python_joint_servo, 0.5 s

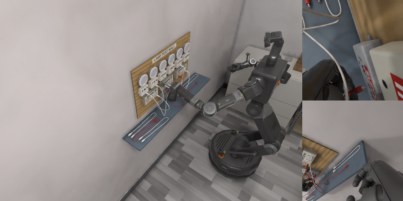R joints -28 34 23 130 99 -51 47, 314 -207 1011, 8 100 -6, 94 -9 -33, 9, tips 18 30 107, 18 64 108, 7 43 74, -10 41 66, -22 39 60. L joints 53 50 -33 69 71 -83 112, 589 386 970, 42 -75 -52, 0 -57 82, 0, tips 18 -35 107, 19 -54 109, 7 -45 63, -10 -44 55, -22 -42 50. Torso joints 337. Base. Camera -178 1490 2149, 50 -54 -68, -77 -64 -5
right.servo_j([-0.492, 0.602, 0.396, 2.267, 1.728, -0.895, 0.821])
right.gripper.move(0.009)
right.move_thumb(0.018, 0.030, 0.107)
right.move_index(0.018, 0.064, 0.108)
right.move_middle(0.007, 0.043, 0.074)
right.move_ring(-0.010, 0.041, 0.066)
right.move_little(-0.022, 0.039, 0.060)
left.servo_j([0.917, 0.867, -0.575, 1.204, 1.244, -1.441, 1.955])
left.gripper.move(0.000)
left.move_thumb(0.018, -0.035, 0.107)
left.move_index(0.019, -0.054, 0.109)
left.move_middle(0.007, -0.045, 0.063)
left.move_ring(-0.010, -0.044, 0.055)
left.move_little(-0.022, -0.042, 0.050)
torso.move(0.337)
base.move(0.000, 0.000, 0.000)

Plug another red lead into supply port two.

right.servo_j([-0.491, 0.603, 0.395, 2.266, 1.727, -0.895, 0.822])
right.move_thumb(0.018, 0.030, 0.106)
right.move_middle(0.007, 0.043, 0.073)
right.move_ring(-0.010, 0.041, 0.065)
right.move_little(-0.021, 0.039, 0.059)
left.servo_j([0.902, 0.862, -0.561, 1.216, 1.210, -1.378, 2.008])
left.move_thumb(0.019, -0.052, 0.097)
left.move_index(0.022, -0.038, 0.098)
left.move_middle(0.007, -0.045, 0.062)
left.move_ring(-0.011, -0.043, 0.056)
left.move_little(-0.022, -0.042, 0.051)
